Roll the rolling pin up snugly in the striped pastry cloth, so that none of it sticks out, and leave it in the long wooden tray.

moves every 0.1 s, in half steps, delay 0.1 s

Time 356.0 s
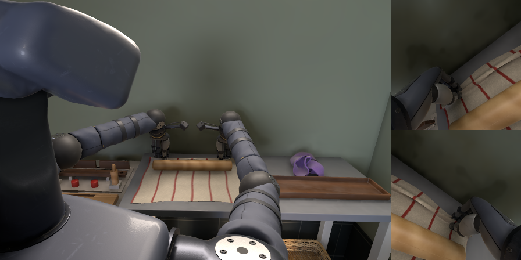C520 R528614478500600500503500600000t515536625i522550625m504549625r487547622l472549609e540586378 L471614480500600500497500400000t515462625i522449626m504450625r488453622l473451610e416571396

Rm500499499
hold
hold
hold
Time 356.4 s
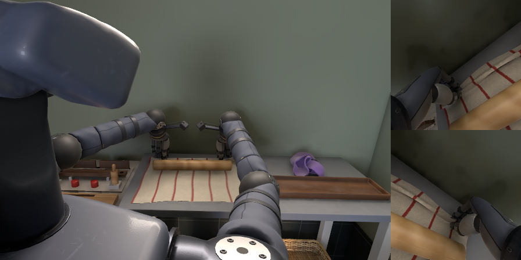C520 R528615478500600500503500600000t515538625i522551626m504550624r487547622l472549609e540586378 L471614480500600500497500400000t515461625i522449626m504450625r488453622l473451610e416571396

R502488490 L500488491
R500472478 L498472479
R501460470e532498489 L499460471
R500458464 L499458467
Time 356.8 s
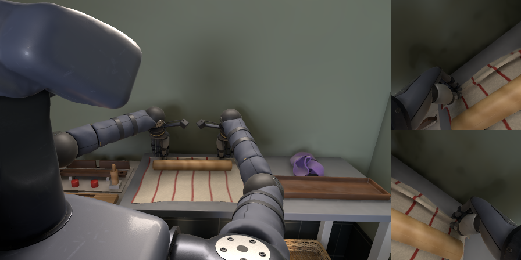C520 R528611476500600500503500600000t515539625i522551626m504550625r487547622l472549609e543587377 L471611477500600500497500400000t515461625i522449626m504450625r488453622l473451610e413570396

R500464460 L498464461e468478503
R499474458 L498474456e462480501
R499480453 L499482453
R500486451 L498488452
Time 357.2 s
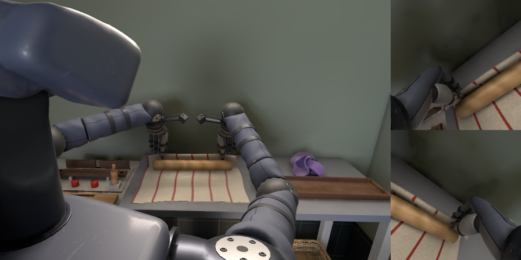C520 R528604467500600501503499600000t515539625i522551626m504550625r487547622l472549609e550588373 L471604468500600500497500400000t515461625i522449626m504450625r488453622l473451610e405566397

R500496451 L498494452
R498502452 L499500453
R499506453 L499506453
R500506455 L500506455
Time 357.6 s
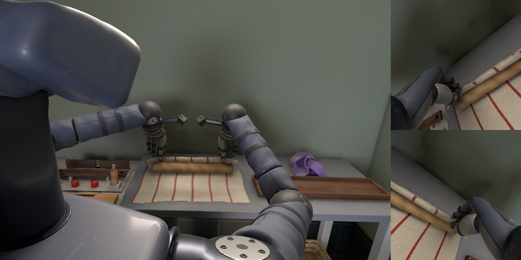C520 R528603456500600501503499600000t515539625i522551626m504550625r487547622l472549609e556593368 L471603458500600500497500400000t515461625i522449626m504450625r488453622l473451610e398566397

R500504460 L497506459
R498506465 L498508465
R499506480 L499506480
hold
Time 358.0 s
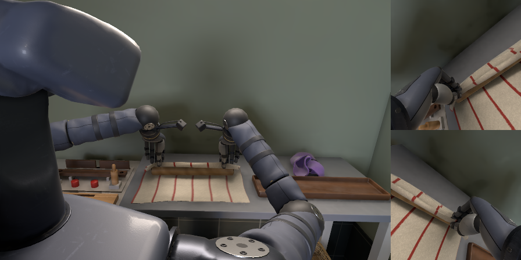C520 R528604449500600500503500600000t515539625i522551626m504550625r487547622l472549609e561597364 L470604451500600500497500400000t515461625i522449626m504450625r488453622l473451610e394567396

R500500500
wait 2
Ri499494498
Rt500506498i499498499m500502500r500505500l500504501 Lt501494498i499503499m500499500r500496500l499496500
Rt500497500i500506500m500509501r499514501l499510501 Lt500503499i499491501m500491500r500489500l497488501
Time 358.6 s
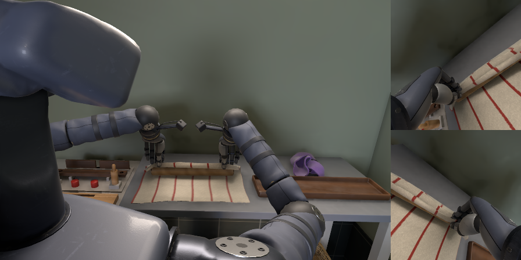C520 R528604448500600500503500600000t515539625i521552626m504550625r487547622l472549609e561597363 L470604450500600500497500400000t515461625i522449626m504450625r488453622l473451610e394567396

Rt500491500i500512500m500513501r500516500l500516501 Lt500509499i499488500m500487500r500485501l499482501
Rt500490500i500512499l500511500 Lt501510499i499486500m500488500r500491500l500489500
Ri500508500r501506499l500506499 Lt500508500i500491499r500492500l501495499
Rl501504499 Lt500503500i500495499r500496499l501498499
